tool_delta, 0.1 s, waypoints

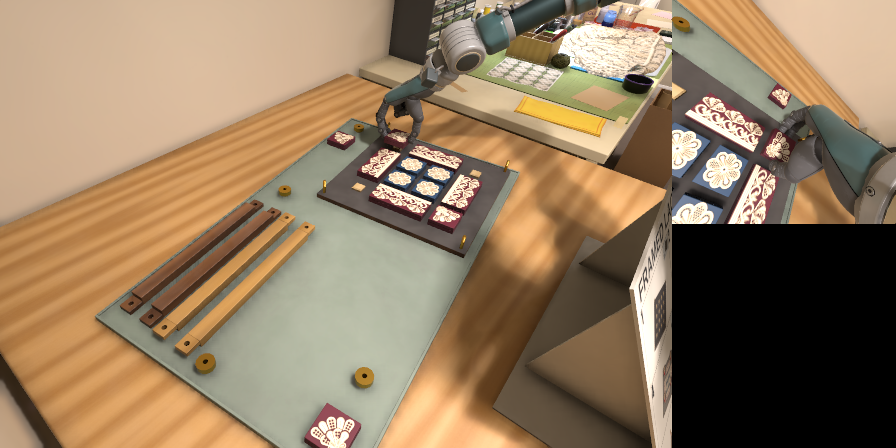R 155 466 829, 6 100 -4, -85 7 53, 44, tips 16 18 124, 24 76 125, 6 76 125, -10 43 56, -22 42 51. Base. Camera 522, 2 66 75, 100 -3 0

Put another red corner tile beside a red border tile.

R498500517499499499485t500511499i499494499m500494498r500500499l501499501
